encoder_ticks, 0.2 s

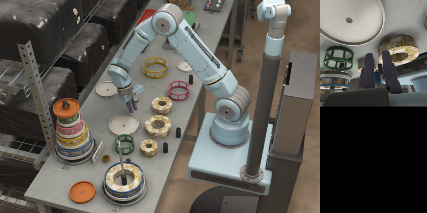R joints 12 38 13 111 -14 56 13, 485 5 89, -28 15 -95, -49 -87 0, 13. Torso joints 515. Base. Camera -85 1289 1382, 24 -70 -68, -95 -30 -3
2187,2478,2190,3313,1893,2687,2191,13,515,0,0,2048

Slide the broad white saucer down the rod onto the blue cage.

2213,2499,2179,3283,1879,2698,2160,13,515,0,0,2048
